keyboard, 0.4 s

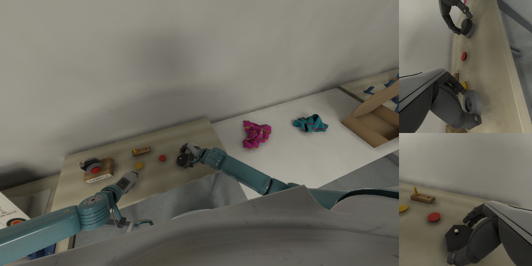R -79 612 295, -54 83 -12, -23 -1 97, 70, tips 15 4 124, 22 88 125, 4 89 125. L -316 609 175, -43 88 22, -46 0 -89, 33, tips 16 -12 125, 14 -77 125, 6 -45 63. Base. Camera 651, 0 80 59, 100 0 0

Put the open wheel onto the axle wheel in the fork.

R> d57 r42 w22 e8 l2 z7 L> d96 r12 w46 e16 x15
